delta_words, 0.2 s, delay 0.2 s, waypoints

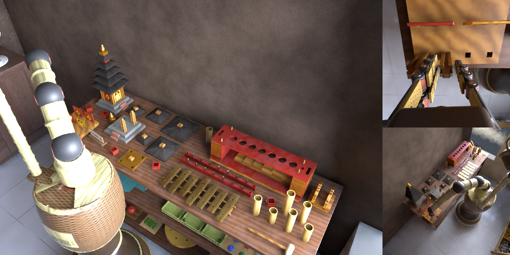R -841 1319 1551, 0 100 0, 86 0 -52, 33. Base. Camera 1422, -1 67 74, 100 2 0

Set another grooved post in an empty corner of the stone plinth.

R up 1 tipaway 0 close 21 B501499500
